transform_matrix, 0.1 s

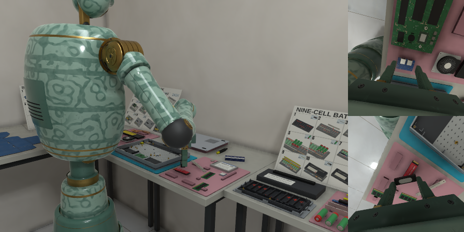R 294 -291 63, 1 -1 -100, 70 71 0, 55. L 276 211 50, 0 0 -100, 100 0 0, 51. Base. Camera -538 -1046 506, 70 68 -22, 70 -71 1
right matrix: -0.713 0.702 0.006 0.294 0.702 0.713 -0.009 -0.291 -0.010 -0.002 -1.000 0.063; gripper: 0.055
left matrix: 0.001 1.000 0.005 0.276 1.000 -0.001 -0.002 0.211 -0.002 0.005 -1.000 0.050; gripper: 0.051
base: 0.000 0.000 0.000

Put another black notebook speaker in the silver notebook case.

right matrix: -0.878 0.478 0.001 0.281 0.478 0.878 -0.002 -0.236 -0.001 -0.001 -1.000 0.063; gripper: 0.045
